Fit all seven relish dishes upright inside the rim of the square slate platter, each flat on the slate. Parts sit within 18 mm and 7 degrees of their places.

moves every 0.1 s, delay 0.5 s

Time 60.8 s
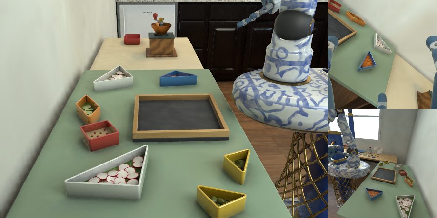C525 R570543551405526481478490597142t500418647i571541647m429541647e607463516

hold
B499503501
B497509504
B494518507
B491526510
B488533512
B487536513
B487537514
B488536514
B489531512
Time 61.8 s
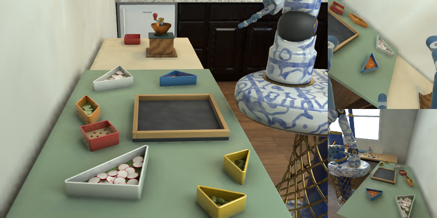C525 R571543546406526480477490597142t500418647i571541647m429541647e608463512

B491525509
B494518507
B497510504
hold
hold
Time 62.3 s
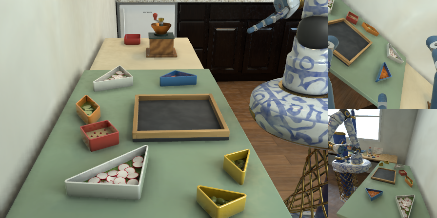C525 R576543523407526475472490595142t500418647i571541647m429541647e614463492

hold
hold
R499500500t500503500i497499500m503498500
R498501502500500499500t500509500i493496500m507496500
R495504505501501497500t500512500i490494500m510494500
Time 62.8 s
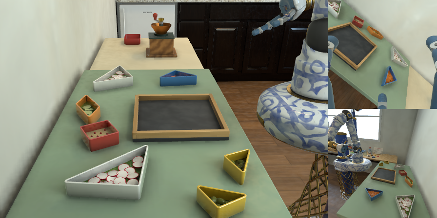C525 R577543516407526474470490595142t500418647i571541647m429541647e617463483

R493507513503502494500t500510500i491494500m509495500
R494510536505504490500t500508500i491495500m509495500
R495512559506505487500t500506500i491495500m509495500
R488513566508506485500t500505500i491495500m509495500
R478513562510508482500t500506500i491495500m509495500
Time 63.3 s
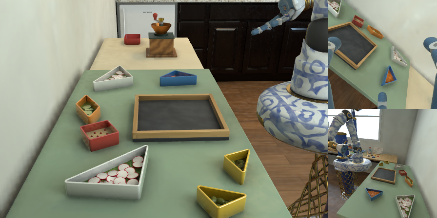C525 R577543517408528474470490595135t500424647i566538647m435538647e617463484

R466513550512509480500t500507500i491495500m509495500
R457514541513509479500t500508500i491494500m509494500
R446515536513510479500t500508500i491494500m510494500
R438514530513510480500t500508500i490494500m510494500
R435515514513510481500t500508500i490494500m510494500
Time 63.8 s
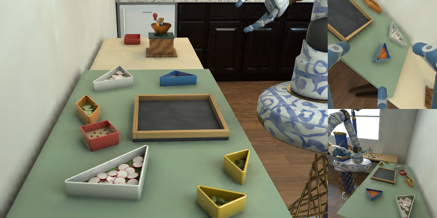C525 R570552546417554486475485596103t500437647i550529647m450529647e616465491

R438515495513510482500t500508500i489494500m511494500
R449514481512509485500t500510500i489494500m511494500
R461513474511508488500t500512499i488494499m511494499
R472514473509507490500t500512499i489494499m510494499
R481516474507506492500t500513500i495497500m505497500
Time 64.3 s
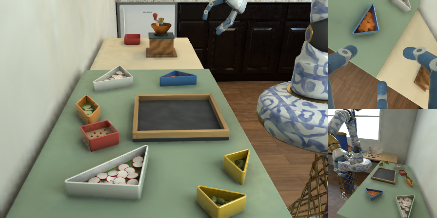C525 R545561564441580510480473594077t500449647i538522647m462522647e607465493

R488517479505505494500t500512500i496498500m504498500
R493517482504505496500i500499500m501500500
R497516486502504498500t500505498i490494496m510494496
R501516488500503500500t500501500i499499500m501499500
R503517489499502502500t500503499i497498499m503498499
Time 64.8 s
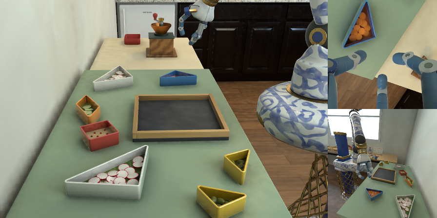C525 R522569553465587533484459590042t500465646i522513646m477513646e593465487

R503517490499502503500t500511497i489494495m511494495
R501517493498502503500t500502501i502502501m498501501
R497517496498502503500i505503502
R491517500499502503500
R486517503499502502500
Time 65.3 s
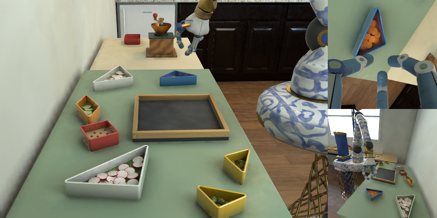C525 R520578545471587539489456589026t500475646i517510645m483510645e583466481

R485516504500503500500t500499500
R487515503502503498500m499501500
R490513501502503498500
R493510500502503498500
R498506500502502498500
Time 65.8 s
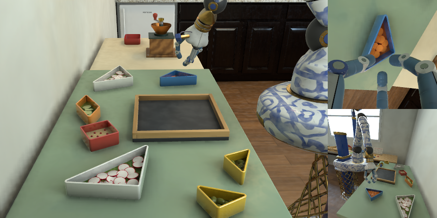C525 R518588543468586539495458590027t500478647i519511646m482510646e576469482

R500502499
R500500499
hold
hold
R501502501
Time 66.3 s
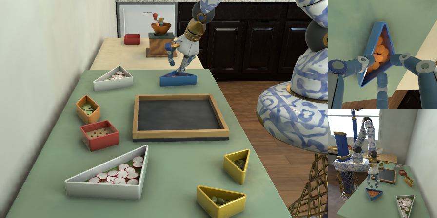C525 R513595544473586543498455589029t500477647i520511646m480511646e563475479

R502506502501499499500
R503512503501498499500
R504517503501498500500
R503519502
R501519501500499500500
R501514500
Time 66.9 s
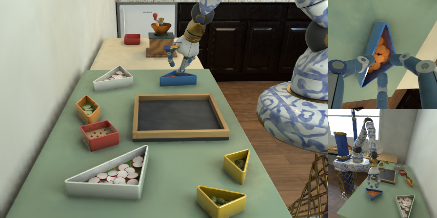C525 R513595544473586543498455589029t500477647i520511646m480511646e562476478

R501507500
hold
hold
R500500500t500503500i498499500m502499500
Rt500505500i496498500m504498500
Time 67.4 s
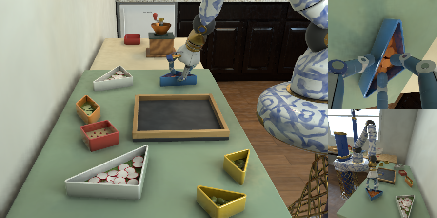C525 R514604545473586544495453588029t500477647i520511646m480512646e555482480

Rt500505500
Rt500505500i496498500m504498500
Rt500505500i496497500m504497500
Rt500501500i496497500m504497500
Ri496497500m504497500
Ri495498500m504497500
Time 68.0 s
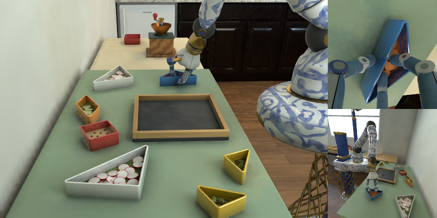C525 R514606545473586544495454588026t500480647i518511647m482511646e554483480

Ri495498500m504497500
Ri495497500m504497500
Ri495497500m504497500
Ri495496500m505497500
Ri495497499m505497500
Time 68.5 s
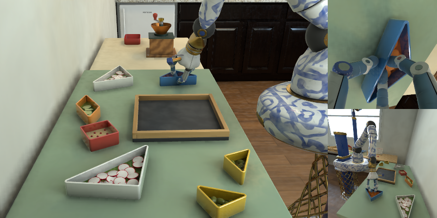C525 R514606545473586544495454588014t500484647i513507647m488508647e554483480

Rt500507497i492494494m507495495
Ri492495494
R500500500t500508497i491495494m507495495
R500497500i491495495
R500493500
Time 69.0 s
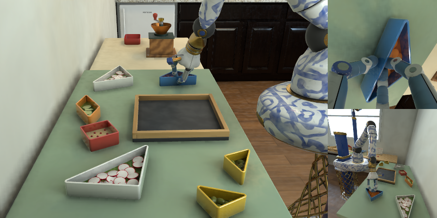C525 R514606545473586544495453588007t500483647i508505648m493505647e554483480

R500489500
R500485500
R500481500
R500479500
R500480500
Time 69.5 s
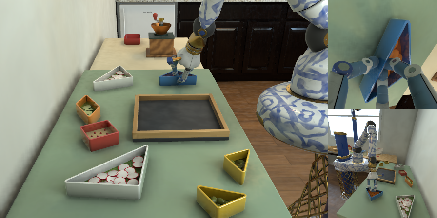C525 R514605545473586543495454588004t500485647i506504647m494504646e554482480

R500485500
R500490500t500507497i491494494m508495495
Rt500508497i490493494m509494495
R500498500t500509496i489493493m510494493
Rt500510496i488492492m512493493
